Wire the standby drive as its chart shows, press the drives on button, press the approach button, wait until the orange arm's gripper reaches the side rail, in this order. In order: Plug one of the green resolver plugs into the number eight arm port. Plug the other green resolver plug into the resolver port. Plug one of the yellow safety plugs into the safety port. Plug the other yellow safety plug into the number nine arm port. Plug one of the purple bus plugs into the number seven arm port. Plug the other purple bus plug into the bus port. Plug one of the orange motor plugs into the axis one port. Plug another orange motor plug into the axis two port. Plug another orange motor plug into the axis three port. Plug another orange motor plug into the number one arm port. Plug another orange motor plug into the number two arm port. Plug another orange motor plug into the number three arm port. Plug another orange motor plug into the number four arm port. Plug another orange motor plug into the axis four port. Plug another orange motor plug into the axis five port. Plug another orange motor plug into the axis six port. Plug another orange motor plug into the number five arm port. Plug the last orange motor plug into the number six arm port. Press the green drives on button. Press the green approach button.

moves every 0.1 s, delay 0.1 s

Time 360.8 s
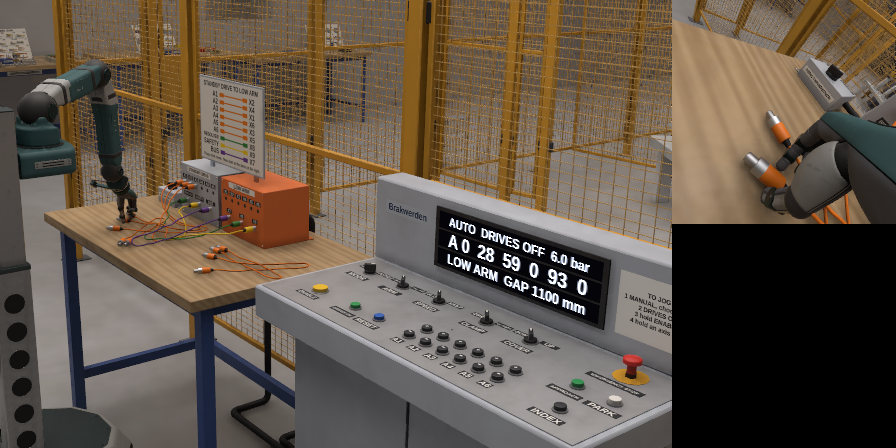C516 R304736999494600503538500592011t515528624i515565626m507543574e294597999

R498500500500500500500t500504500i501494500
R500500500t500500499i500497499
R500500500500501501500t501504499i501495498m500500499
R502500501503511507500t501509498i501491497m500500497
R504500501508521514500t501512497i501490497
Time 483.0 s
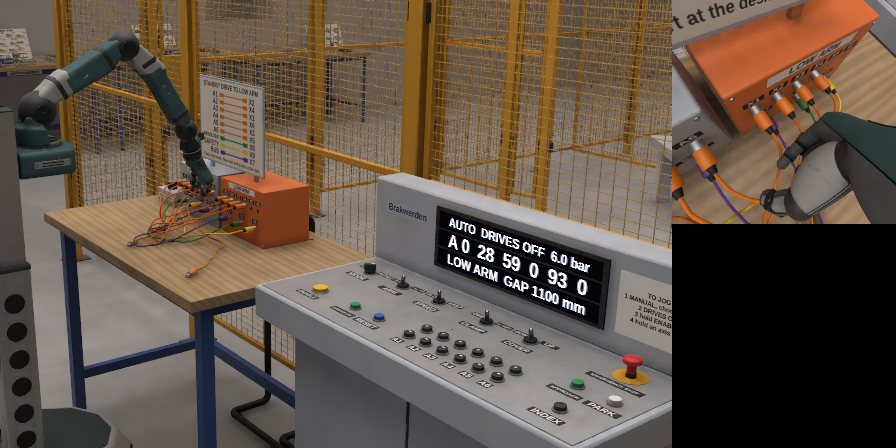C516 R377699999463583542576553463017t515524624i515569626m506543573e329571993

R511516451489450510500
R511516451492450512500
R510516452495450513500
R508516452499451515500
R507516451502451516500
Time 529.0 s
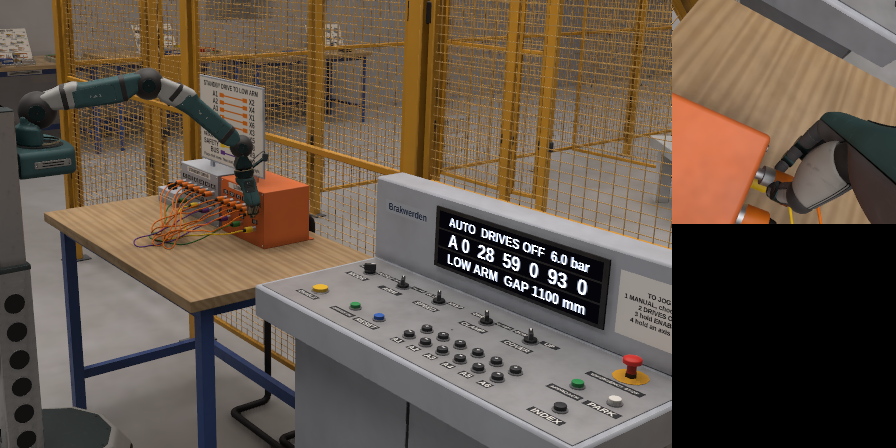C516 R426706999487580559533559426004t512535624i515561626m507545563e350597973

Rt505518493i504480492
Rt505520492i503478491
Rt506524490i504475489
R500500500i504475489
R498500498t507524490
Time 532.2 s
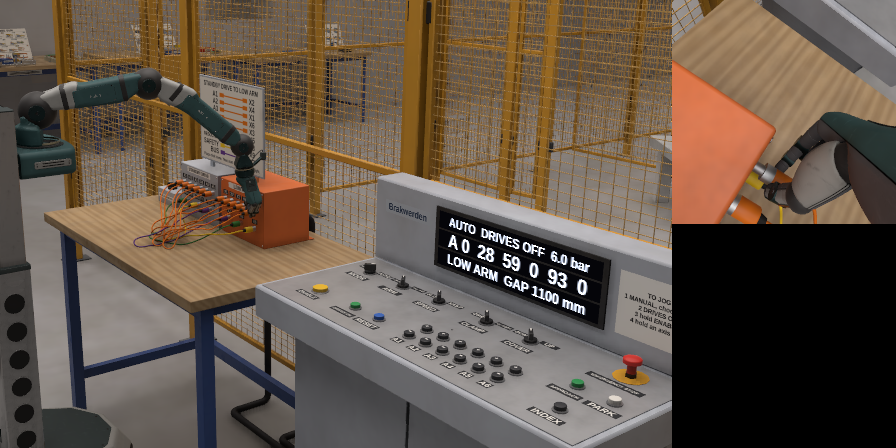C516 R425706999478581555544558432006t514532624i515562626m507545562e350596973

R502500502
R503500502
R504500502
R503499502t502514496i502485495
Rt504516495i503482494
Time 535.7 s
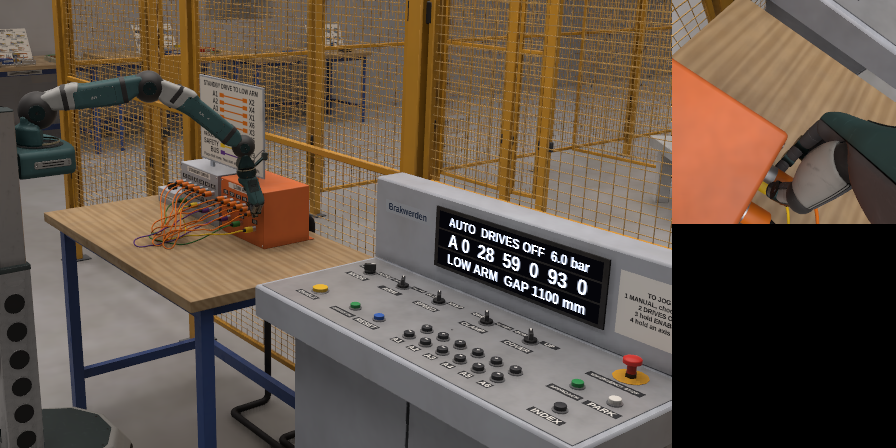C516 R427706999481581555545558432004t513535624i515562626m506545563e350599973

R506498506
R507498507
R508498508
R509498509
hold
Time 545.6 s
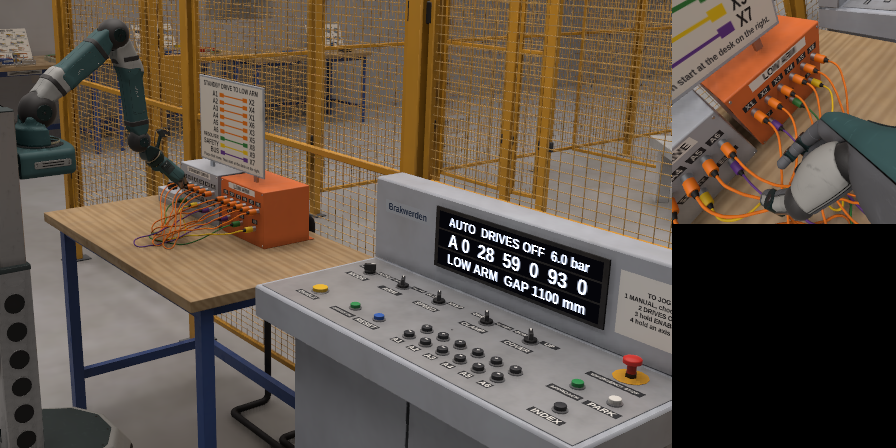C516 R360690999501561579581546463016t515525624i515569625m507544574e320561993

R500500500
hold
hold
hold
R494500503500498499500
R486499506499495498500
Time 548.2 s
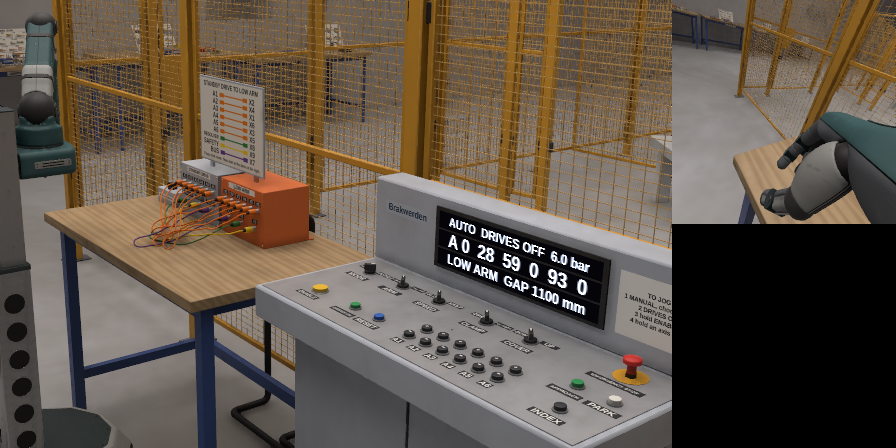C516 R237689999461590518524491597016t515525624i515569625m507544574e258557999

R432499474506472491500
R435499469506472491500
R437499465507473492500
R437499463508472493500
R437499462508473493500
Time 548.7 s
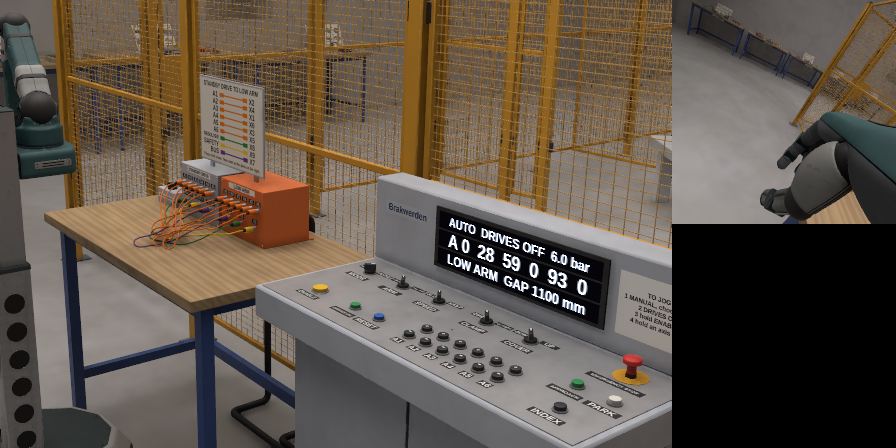C516 R204688999471595511471480594016t515525624i515569625m507544574e238557999

R442500464507475494500
R463500476505484497500
R485499489
hold
hold
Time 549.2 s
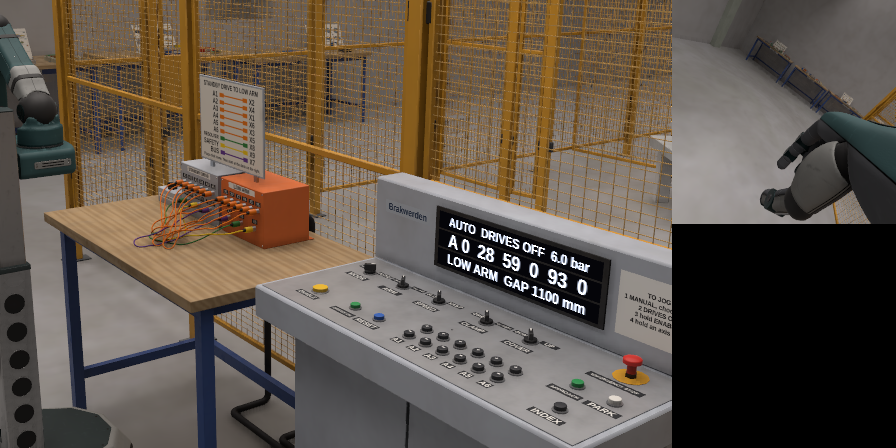C516 R185688999474596512444475579016t515525624i515569625m507544574e226558997

hold
hold
hold
R500500499
hold
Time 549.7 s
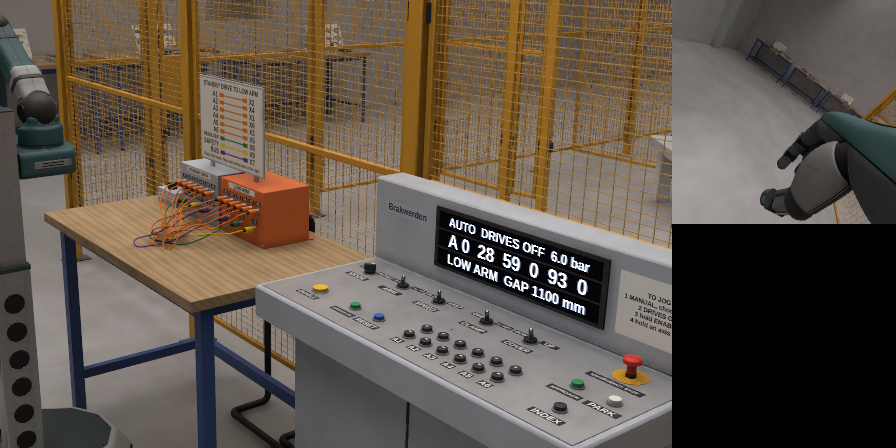C516 R185688999474596512444475579016t515525624i515569625m507544574e226558997

hold
R500500500
hold
Rt505502500i500504501m500500501
Rt528514498i500521500m499500514
Rt547534485i503549491m497529546
Rt547552469i505560478m495581545
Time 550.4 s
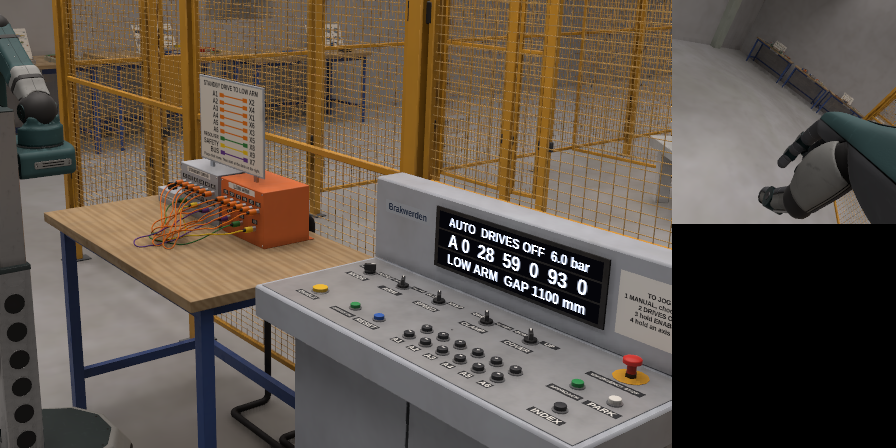C516 R185688999474596512444475579016t522528625i515575626m506543577e225558997

Rt523560457i509552473m499602517
Rt497550460i509527481m501580488
Rt486531476i507511490m502535481
Rt492511490i502499501m501508493
Rt496495505i494478518m499478512
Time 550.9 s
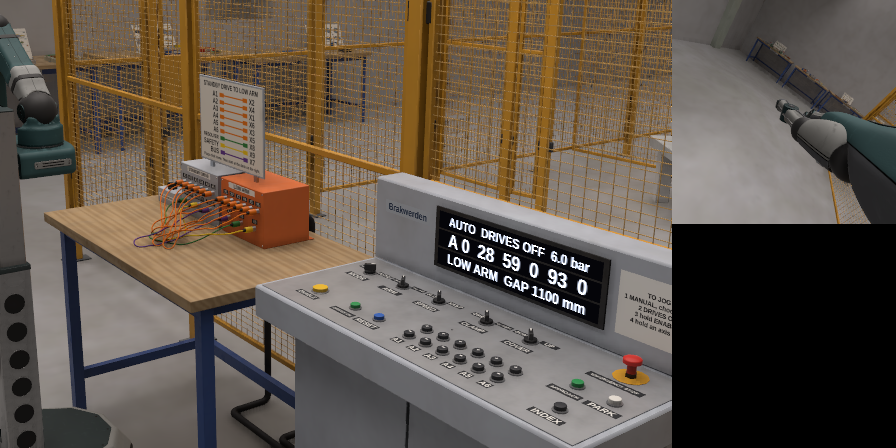C516 R185688999474596512444475579029t562600576i525640600m504646610e225558997

Rt494479513i491445529m500429513
Rt484465513i492420522m501406484
Rt471456503i497429508m502423457
Rt470461494m502463457
Rt479474494m501491478
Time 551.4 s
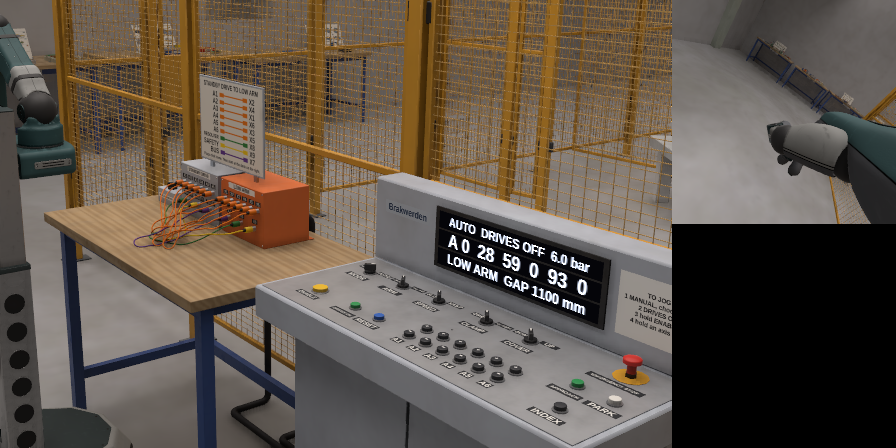C516 R185688999474596512444475579000t543571588i516566628m505553601e225558997

Rm501498493
Rt497497498i501495499m500500494
Rt498498498i500498500 B500500499
Rm500500497 B500500494
B499500488
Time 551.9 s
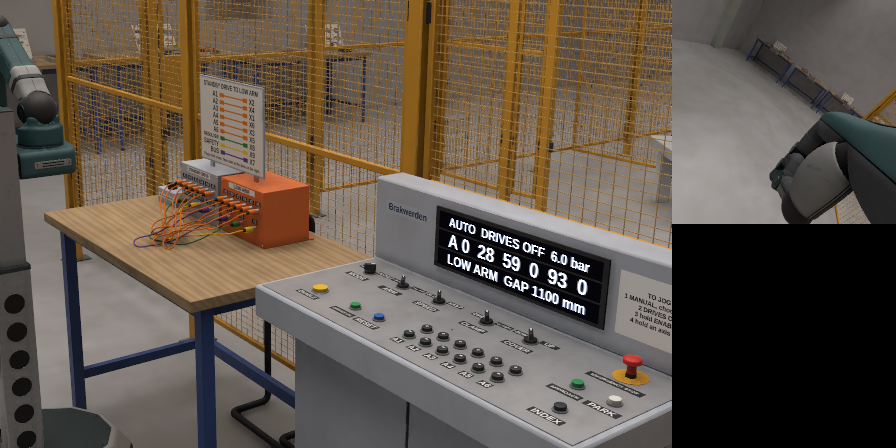C516 R185688999474596512444475579000t523545581i517548625m506544575e225558997

B498500481
Ri500499500 B498500475
R500500500 B498500469
Ri500499500 B498500464
R501500500 B497500458
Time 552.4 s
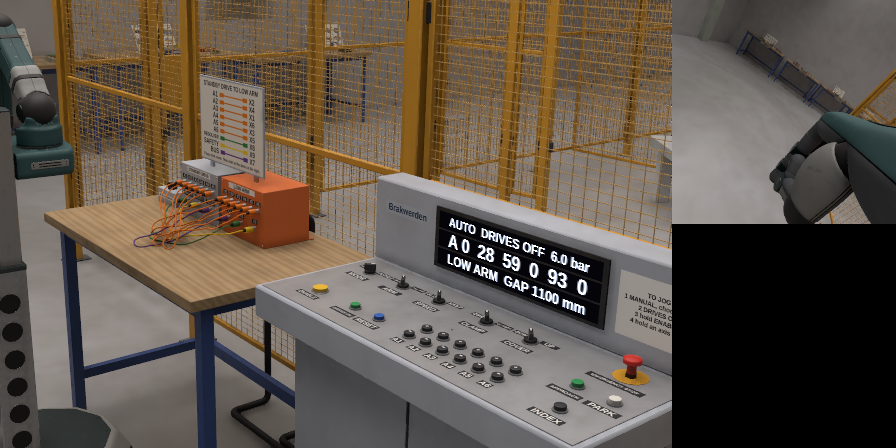C516 R191688999475596514450475583000t521544580i517548625m506544574e229558999

R501500500 B497500452
B496500447
B496500443
B496500438
B495500434
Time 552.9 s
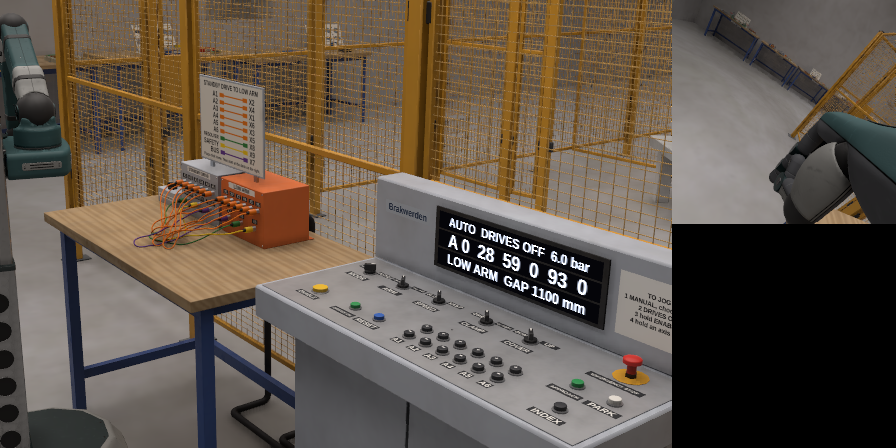C516 R209688999478596518467475591000t521544580i517548624m506544574e239558999

B495500430
B495500427
R501500500 B495500423
B494500421
B494501419
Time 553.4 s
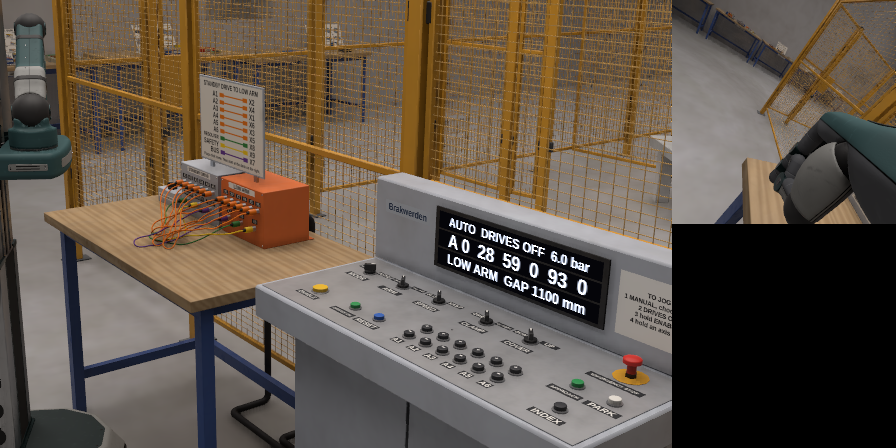C516 R236688999484596524492475596000t521544580i517548624m506544574e253558999

B494501417
B494501416
B494501416
B494501416
B495501416
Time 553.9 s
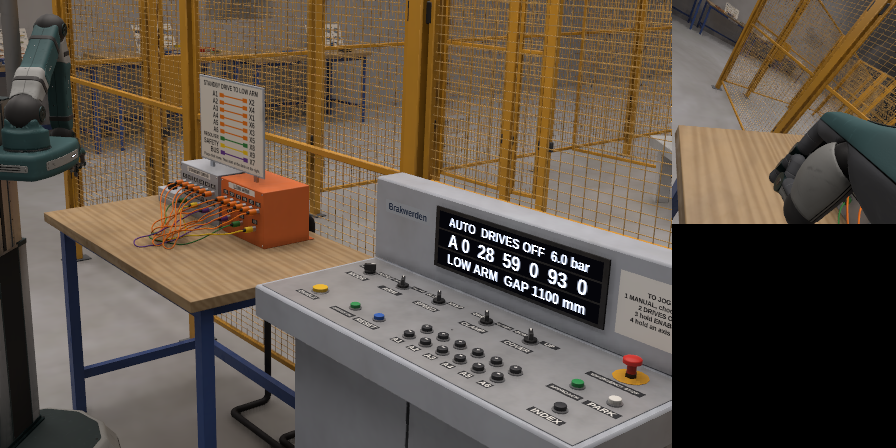C516 R270689999492596528523475594000t521544580i517548624m506544574e270558999

B495501417
B494501418
B494501420
B495501422
B495501424
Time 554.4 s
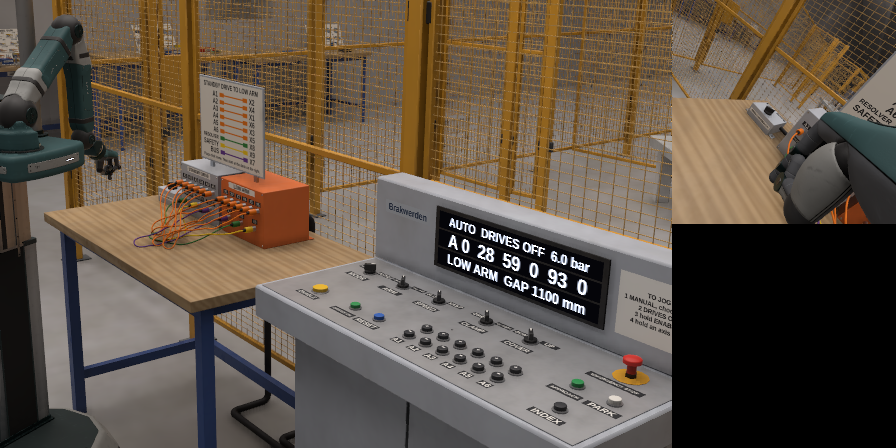C516 R301689999501596529551475582000t521544580i517548624m506544574e285558992

B495501427
B495501431
B495501435
B496501439
B497501443
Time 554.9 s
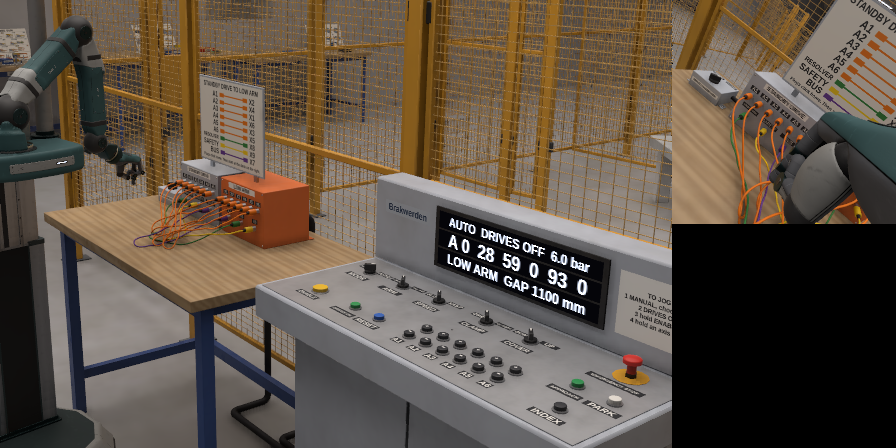C516 R324688999509596527571475565000t521544580i517548624m506544574e295558982

B497501448
B497501453
B497501459
B498501464
R500500500 B498501470
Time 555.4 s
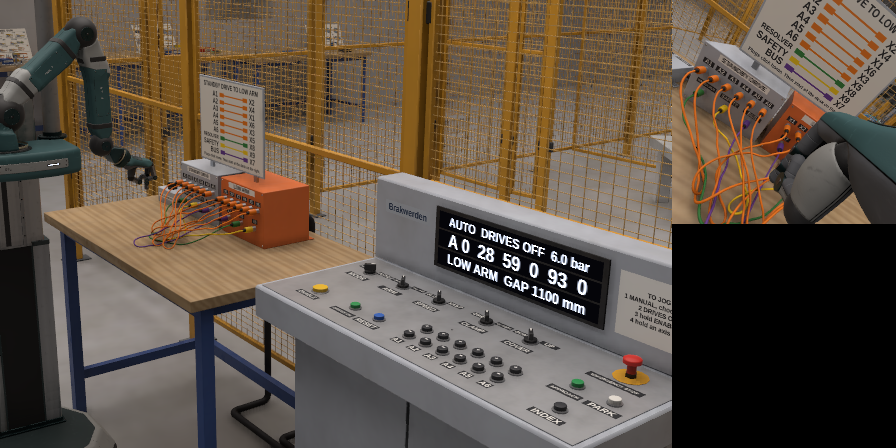C516 R338688999514596525583475550000t521544580i517547624m506544574e300558973

B499501476
R499499501 B499501483
B499501489
B500501494
B502501499
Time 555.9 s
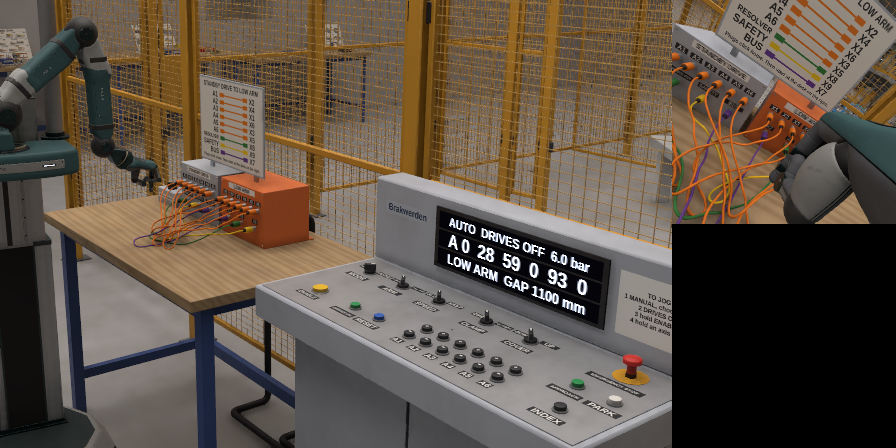C516 R342688999516596524586475544000t521544580i517547624m506544574e301558969

B505501501
B509501502
B513501501
B517500500
B521500500
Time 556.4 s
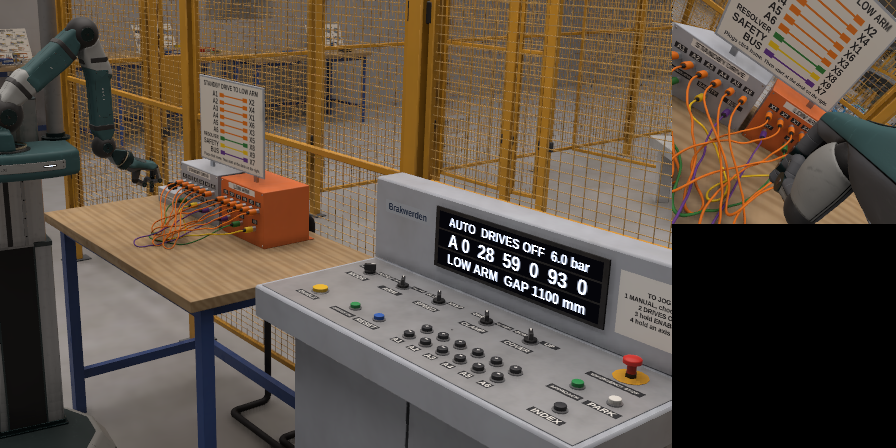C516 R343688999515596524586475545000t521544580i517547624m506544574e303558966

B525500501
B529500502
B533500501
B536500502
B540500503
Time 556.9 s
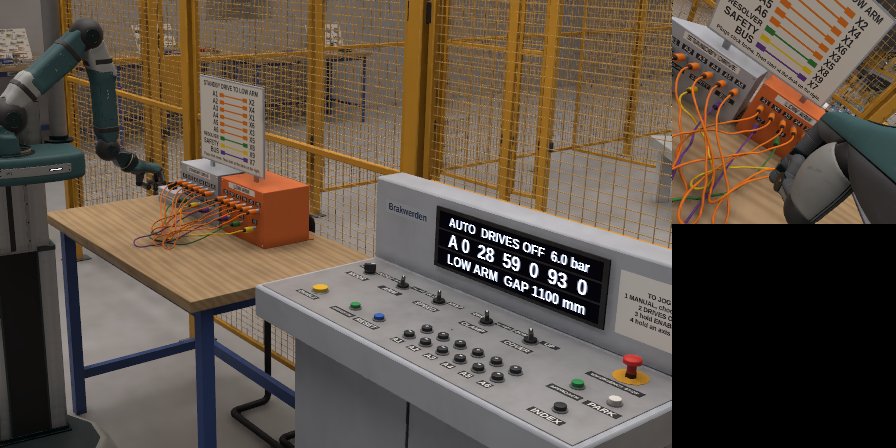C516 R349688992515596525585475547000t521544580i517547624m506544574e309558955

B543500505
B546500506
B550499507
B553499508
B555500512
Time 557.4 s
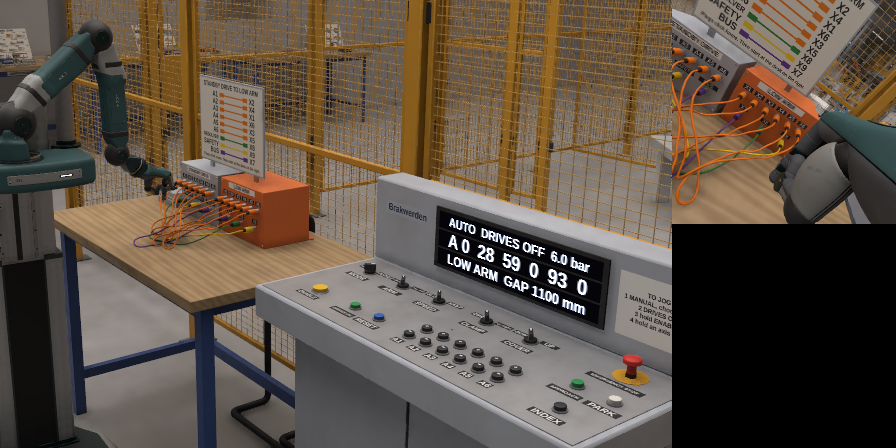C516 R359688975514596525583475550000t521544580i517547624m506544574e321558937

B558500514
B560500513
B563500514
B566500516
B568500517
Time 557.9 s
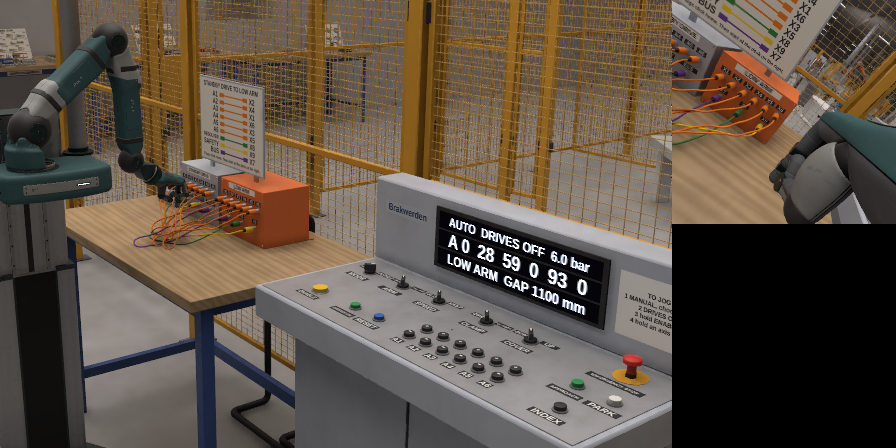C516 R374688953513596526580475554000t521544580i517547624m506544574e338558913

B569500518
B570500519
B572501520
R500500500 B573501520
B574501519
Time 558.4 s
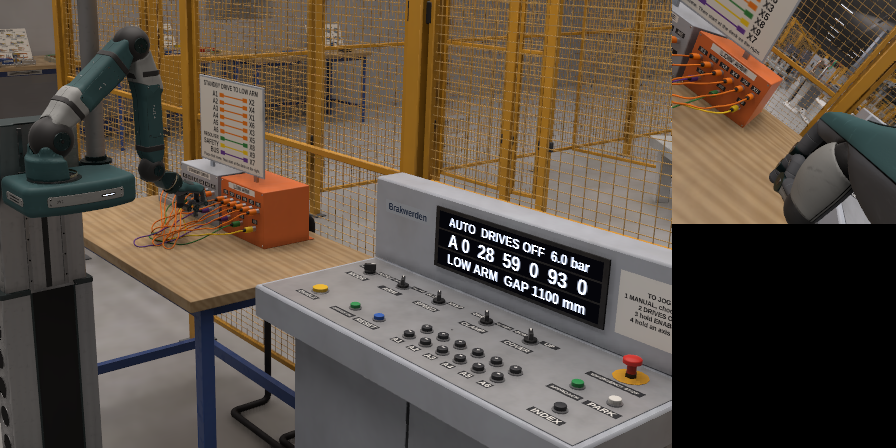C516 R392688928511596527576475559000t521544580i517547624m506544574e359558886

B575501519
B575501519
B575501519
B576501519
B576501519
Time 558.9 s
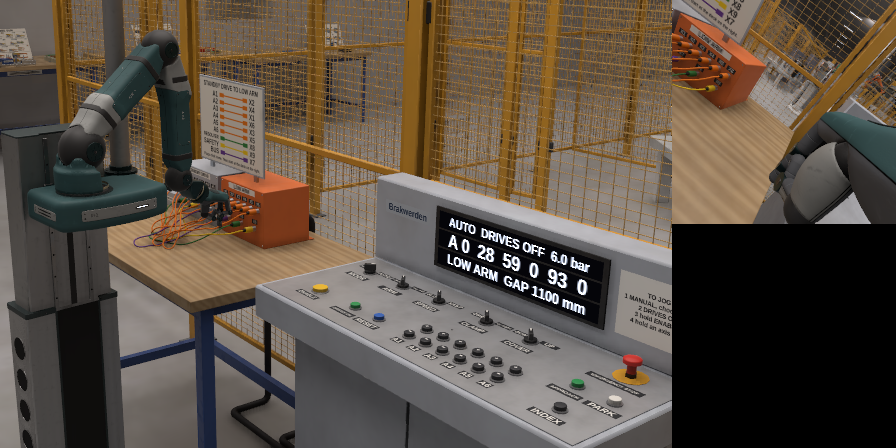C516 R414688904509596527572475565000t521544580i517547624m506544574e383558859

B575501519
B574501519
B573501519
B572501518
B572501518
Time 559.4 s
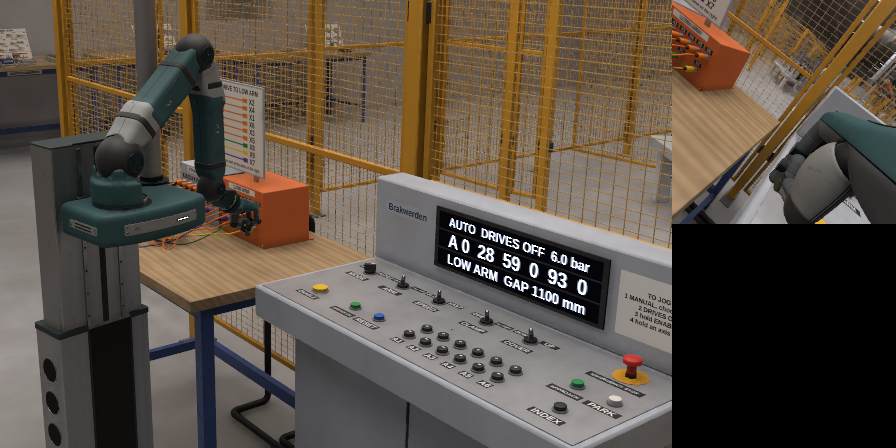C516 R437688880507596528567475569000t521544580i517547624m506544574e410558834

B570501518
B568501517
B566501516
B564501516
B561501515
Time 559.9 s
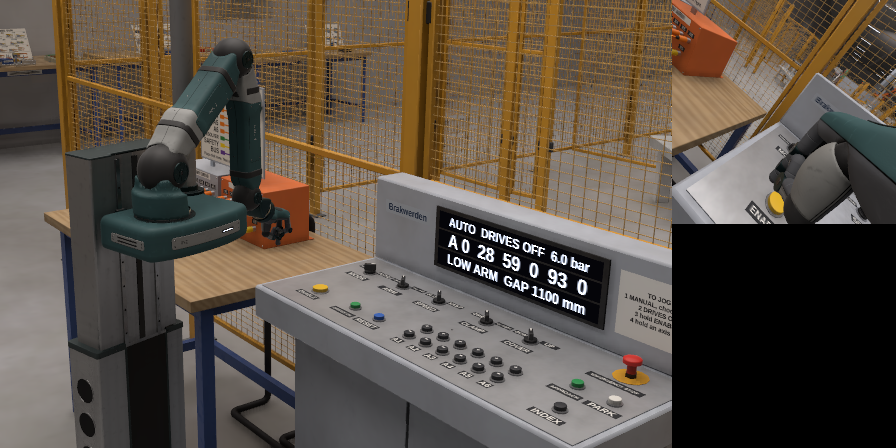C516 R460688860505596528563475574000t521544580i517547624m506544574e436558812

B559501514
B557501514
B554501513
B551501512
B547501511
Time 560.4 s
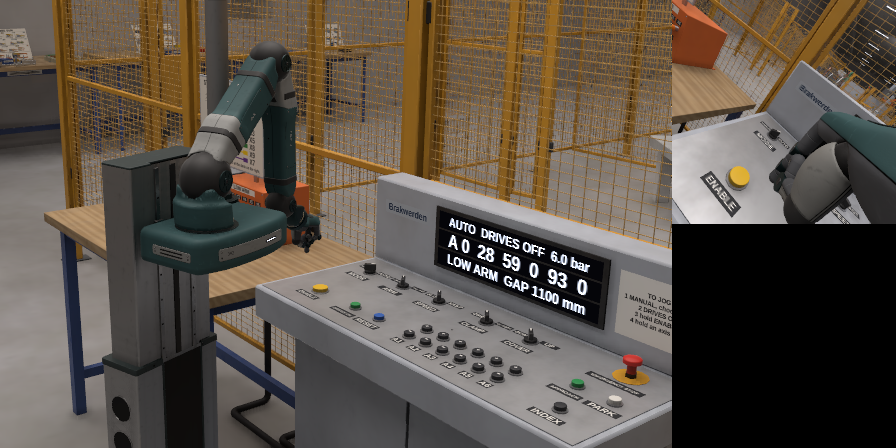C516 R480688845503596529558475577000t521544580i517547624m506544574e459558795

B544501510
B541501509
B538500508
B534500507
B530500508
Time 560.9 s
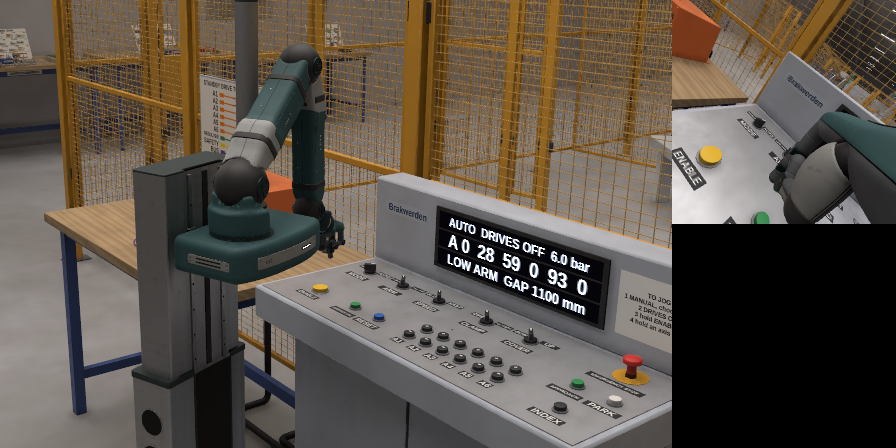C516 R496688834502596529555475579000t521544580i517547624m506544574e476558784

R499500500 B527500507
B523500506
B519500505
B515500504
B510500503
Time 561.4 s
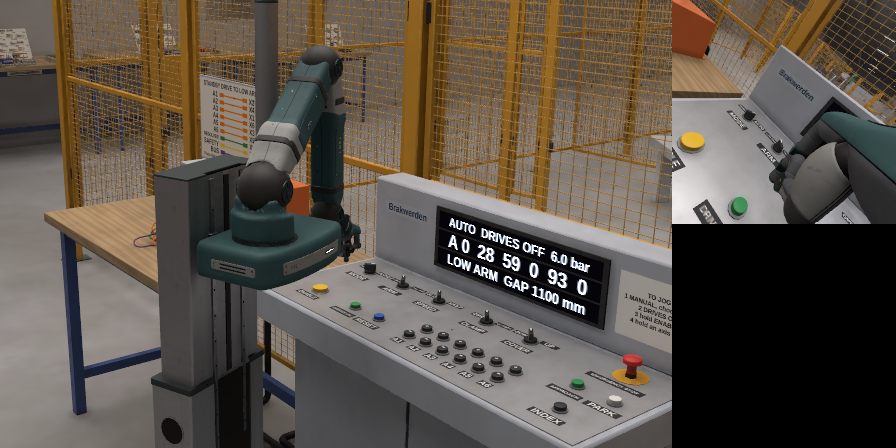C516 R505688828502596529553475581000t521544580i517547624m506544574e487558777

B506500502
hold
hold
hold
R503517508
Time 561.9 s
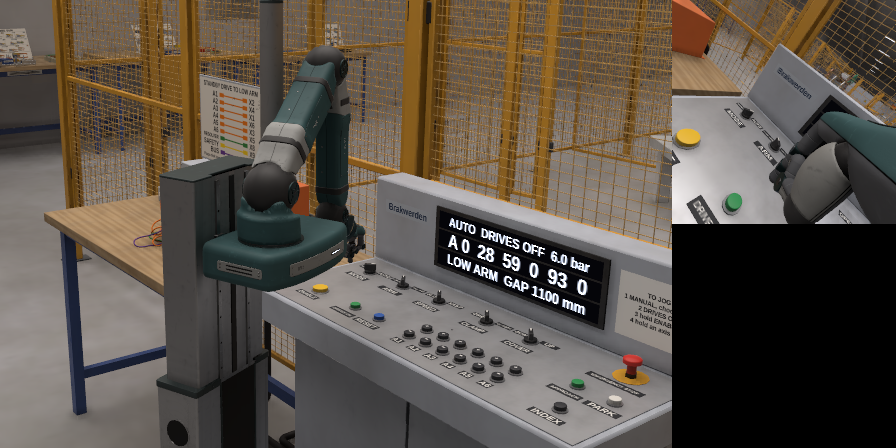C516 R507688826502596529553475581000t521544580i517547624m506544574e489558776

R507535515
R509542518
R509541518
R508540517
R508537516
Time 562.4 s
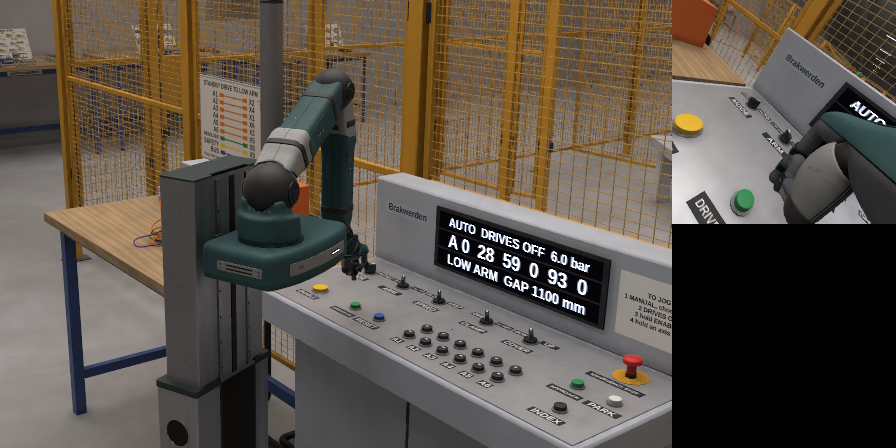C516 R510705834501596528553475581000t521544580i517547624m506544574e494574786

R505523510
R502508503
hold
hold
hold
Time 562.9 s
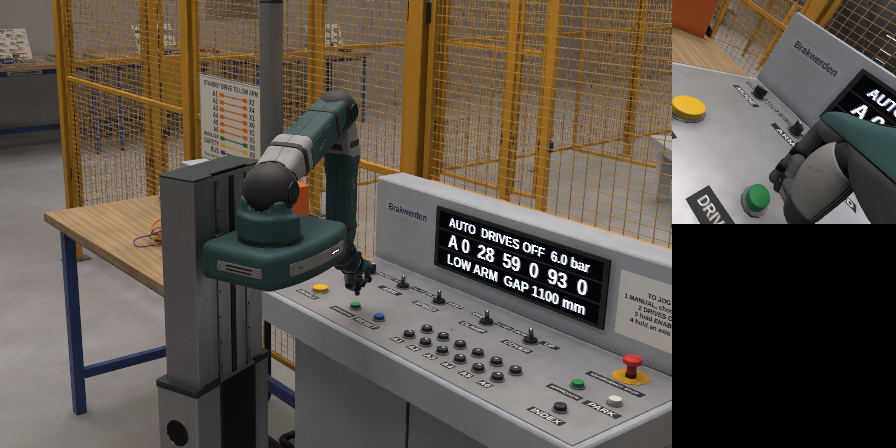C516 R513716838502596529553475581000t521544580i517547624m506544574e496585790

hold
R501499499
hold
hold
hold
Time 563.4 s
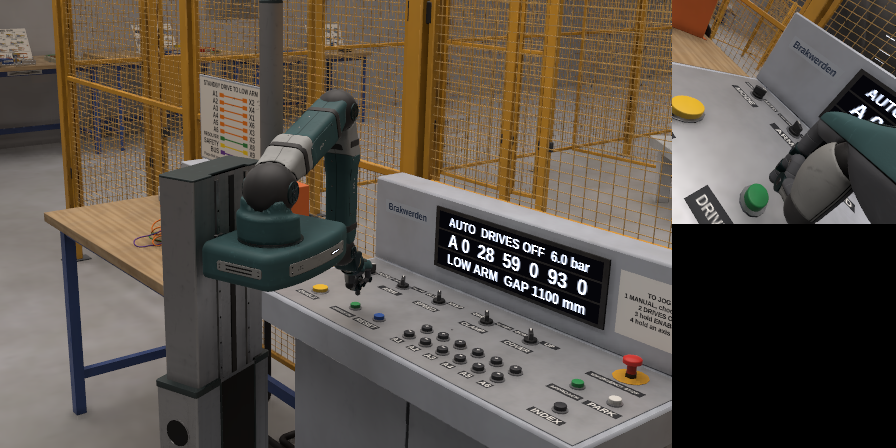C516 R513715838502596529553475581000t521544580i517547624m506544574e496585790

R498507499
R497514497
R497515497
R499511499
R500509500
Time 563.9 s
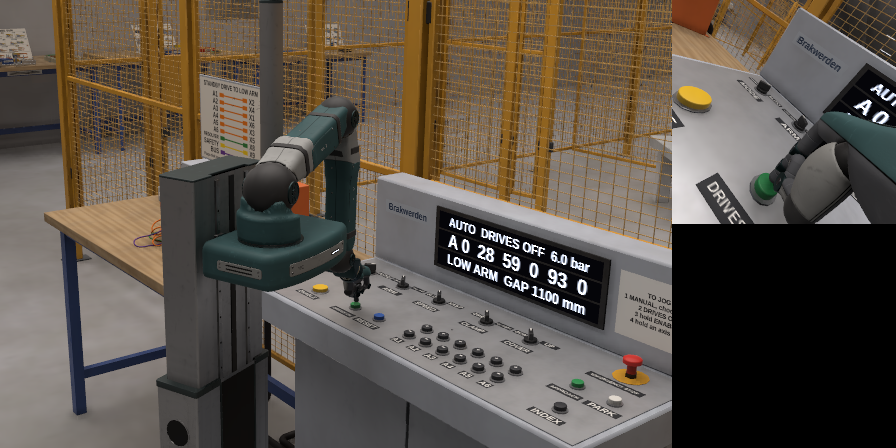C516 R512721837502596529553475581000t521544580i517547624m506544574e497589792

R500508500i500501500
hold
R499505499499500500500
Ri500501500
hold
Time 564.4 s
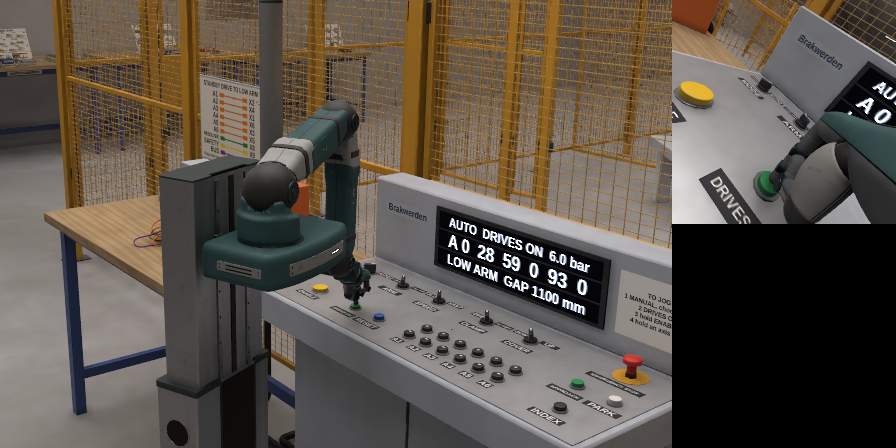C516 R512722838502596529553474581000t521544580i518546624m506544574e497592792

hold
R504479495499501500500
R511456488499503500500
R525456474500508500500
R538470460500512500500i500501500
R545482455500514500500
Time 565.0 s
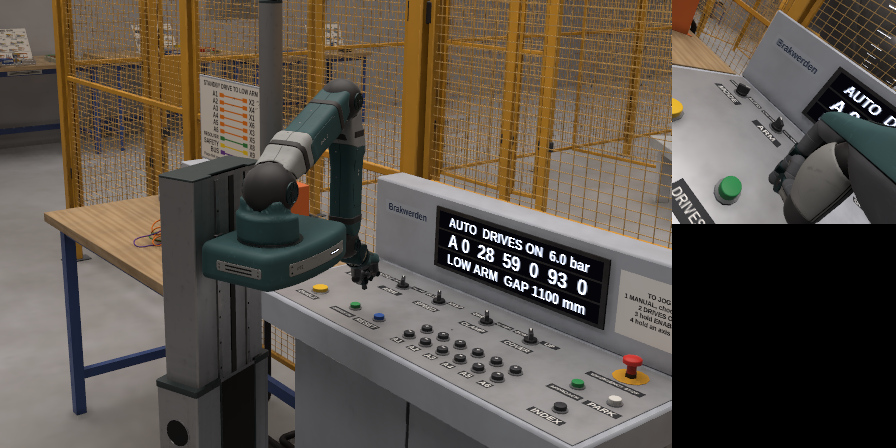C516 R520707829504596528559475577000t521544580i518546624m506544574e499578786

R547488454500515500500
R548490452500516500500i500501500
R549490451499516500500
R551493452499516500500
R552496453500517500500i500501500
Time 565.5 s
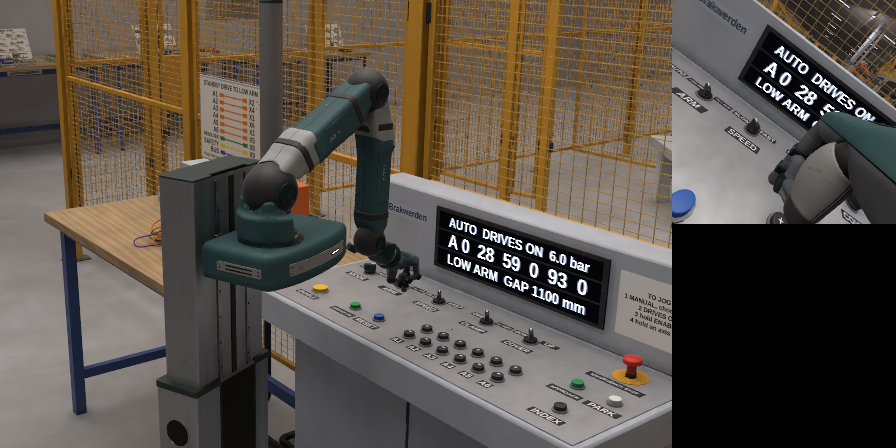C516 R545701805511596526579475557000t521544580i518545623m506544574e513570770

R553498453500516499500
R554499453499516499500
R553500453499515500500
R552500453500515500500
R552500451500515499500
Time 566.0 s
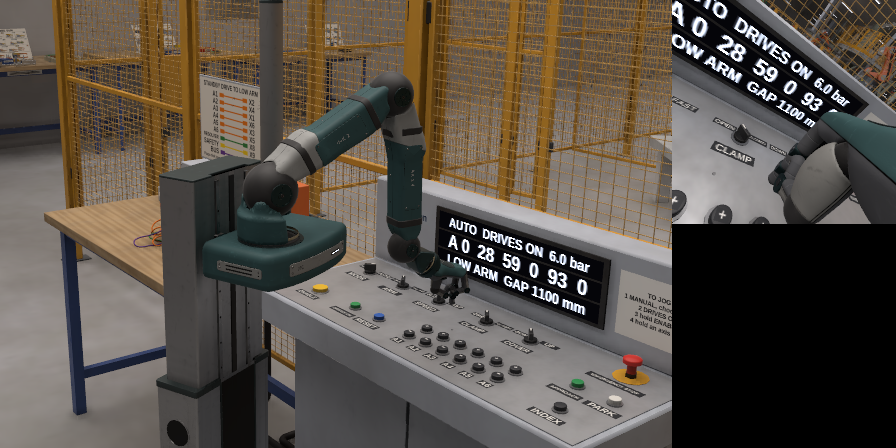C516 R572700781518596522592476532000t521544580i518545623m506544574e526569753

R551500449499514499500
R549499448499513500500
R547499447500513500500
R546500446500513499500
R545500446500512499500
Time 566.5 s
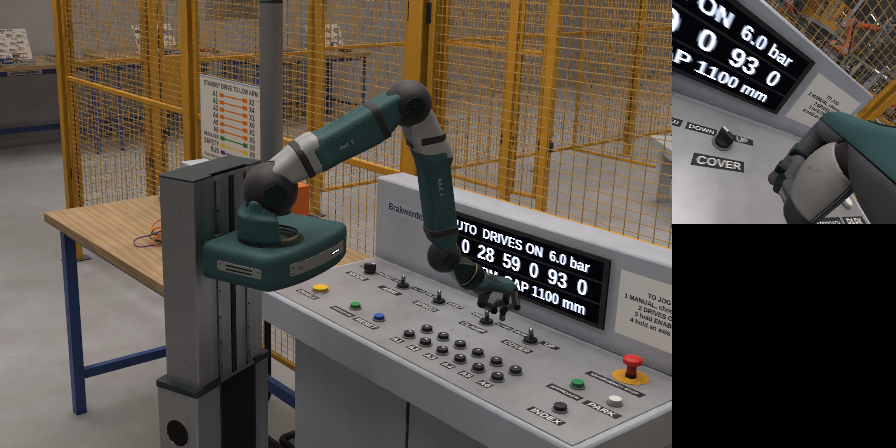C516 R598700755523596516597476508000t521544580i518545623m506544574e534572736

R545500445499511499500
R544500445499511500500
R544499446500511500500
R541500449500509499500
R526500466500506499500
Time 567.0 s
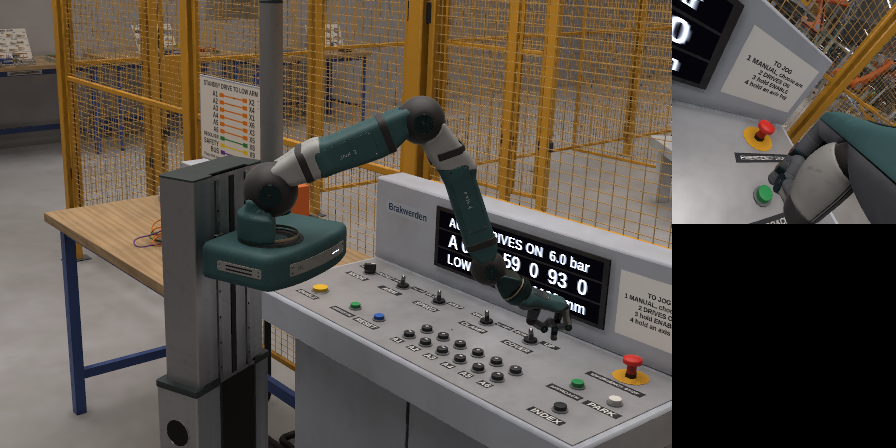C516 R622700728526596511596476488000t521544580i518545623m506544574e539578721

R509500486
hold
hold
R500500498
hold
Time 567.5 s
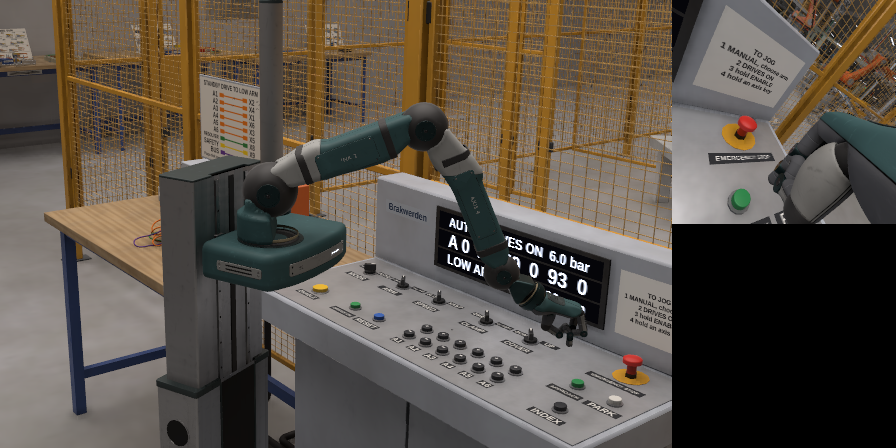C516 R626700722527596510596475485000t521544580i518545623m506544574e541581717

hold
R500500499
hold
R500500499
hold
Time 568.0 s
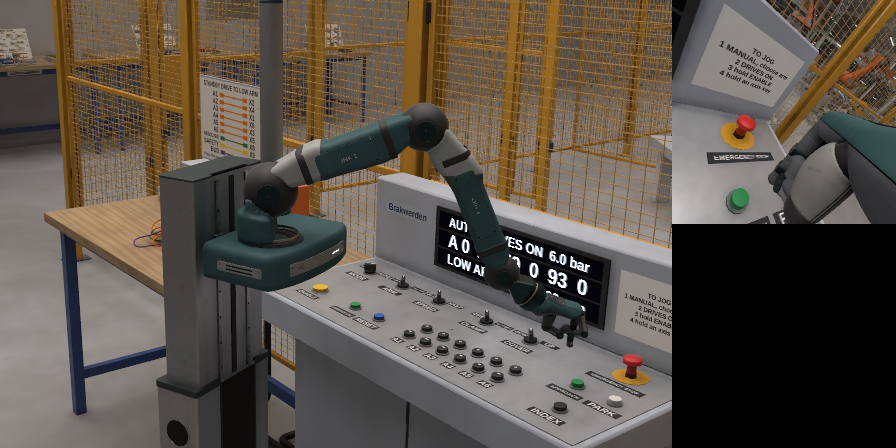C516 R627700721527596510596475485000t521544580i518545623m506544574e541581717

hold
R507517501
R514534503500499500500
R515540503
R512536502
R507528501
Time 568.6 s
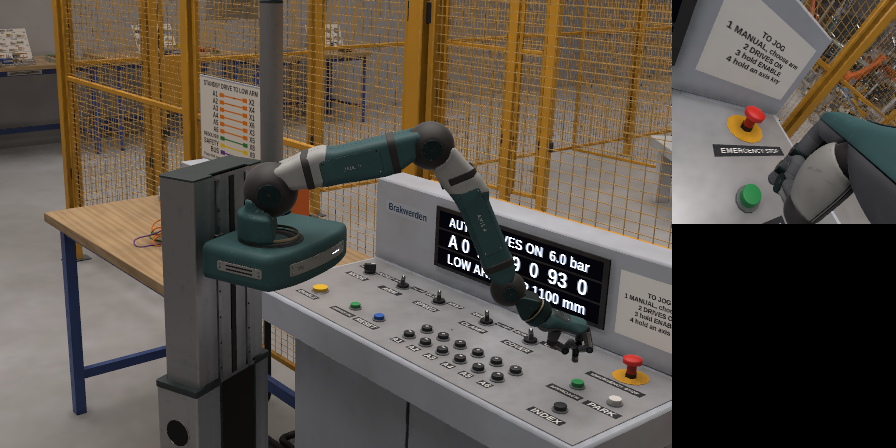C516 R631711722526596510596475486000t521544580i518545623m506544574e545592717

R502520500
R500515500
R500512500
hold
R499504500i499501500
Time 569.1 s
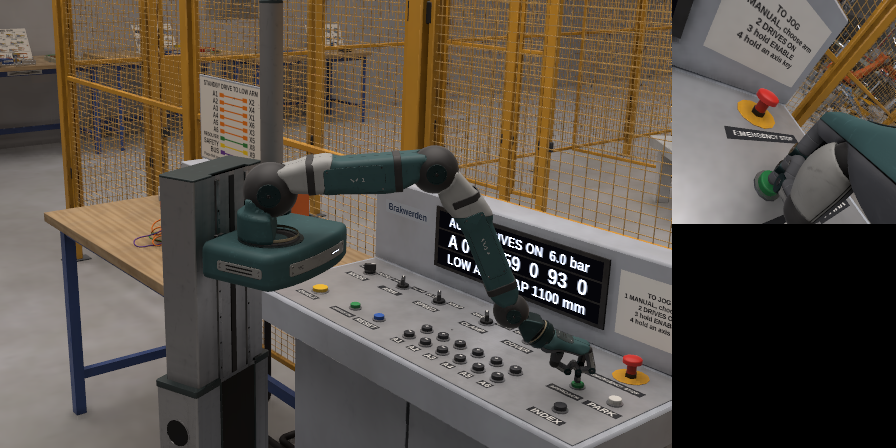C516 R633722723527596510596475486000t521544580i518544623m506544574e547603718

Ri499501501
Ri499502501
Ri499504501
Ri499505502
hold
